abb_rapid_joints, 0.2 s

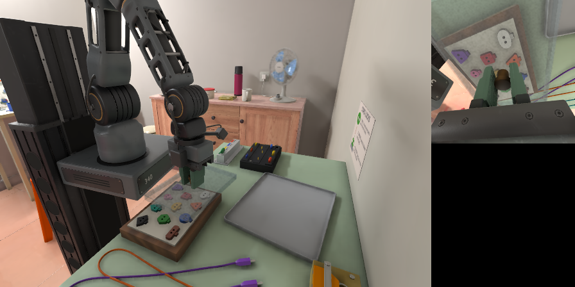R joints 17 10 139 1 31 -90, 342 -83 97, 0 1 -100, 95 -30 0, 21. Torso joints 468. Base. Camera 545 -483 377, -31 87 -39, 94 33 -2
MoveAbsJ [16.7,9.6,139.2,0.6,31.1,-89.8], vmax, fine, tool0;
g_MoveTo 21.3;
Set_torso [467.5];
Set_base [0.0,0.0,0.0];

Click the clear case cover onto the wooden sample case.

MoveAbsJ [23.7,8.9,142.0,-0.3,29.1,-103.0], vmax, fine, tool0;
g_MoveTo 0.2;
